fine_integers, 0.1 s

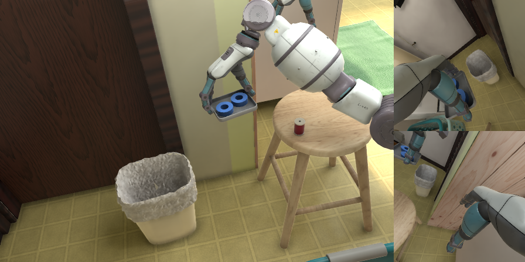R 596 -266 662, 0 0 -100, 100 0 0, 119, tips 21 -14 152, 30 130 154, 6 130 155. L 803 62 618, -9 16 -98, -91 -42 1, 119, tips 21 12 152, 30 -127 154, 6 -126 154. Camera 731 880 1281, 16 -71 -69, -99 -9 -14
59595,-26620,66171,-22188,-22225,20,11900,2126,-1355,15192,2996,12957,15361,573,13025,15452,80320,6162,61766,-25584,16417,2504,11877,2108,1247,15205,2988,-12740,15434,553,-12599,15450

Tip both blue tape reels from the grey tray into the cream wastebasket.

59592,-26614,66165,-22182,-22221,20,11900,2125,-1353,15192,2996,12954,15362,572,13023,15453,85827,6978,62419,-25862,15965,2335,10334,2112,-1336,15749,2887,-11190,15784,571,-11653,15476
